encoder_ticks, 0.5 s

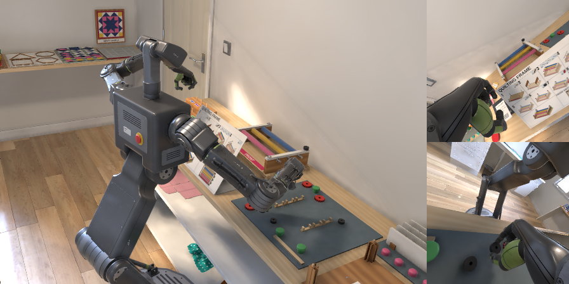R joints 27 59 -36 93 96 -103 -113, 330 -340 850, 0 0 -100, -72 69 0, 11, tips 15 29 124, 15 65 125, 7 44 66, -10 40 59, -21 39 53. L joints 83 73 -49 126 86 -89 36, 400 268 1168, 0 -1 -100, -96 27 0, 16, tips 17 -26 107, 17 -69 108, 6 -44 74, -10 -40 66, -22 -39 60. Torso joints 460. Base. Camera -839 -1244 1857, 62 65 -44, 74 -67 6
2356,2716,1644,3102,3138,875,759,11,15,29,124,15,65,125,7,44,66,-10,40,59,-21,39,53,2993,2873,1490,3482,3031,1035,2463,16,17,-26,107,17,-69,108,6,-44,74,-10,-40,66,-22,-39,60,460,0,0,2048

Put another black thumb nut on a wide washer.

2376,2804,1767,3243,3281,968,1157,0,16,39,122,17,55,123,7,44,64,-11,41,57,-21,40,52,2992,2873,1489,3481,3031,1035,2463,16,17,-26,107,17,-69,108,6,-44,74,-10,-40,66,-21,-39,59,460,0,0,2048
